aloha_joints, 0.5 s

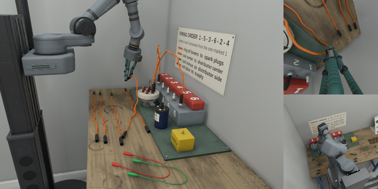R joints -19 5 41 125 39 28 54, 470 205 150, -12 28 -95, -99 0 13, 20. Torso joints 937. Base. Camera 174 -991 515, 29 88 -37, 95 -31 3
[-0.331, 0.096, 0.711, 2.180, 0.679, 0.495, 0.934, 0.16, 0.937, 0.000, 0.000, 0.000]

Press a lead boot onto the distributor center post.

[-0.421, 0.092, 0.601, 2.185, -0.164, 0.423, 1.648, 0.08, 0.937, 0.000, 0.000, 0.000]
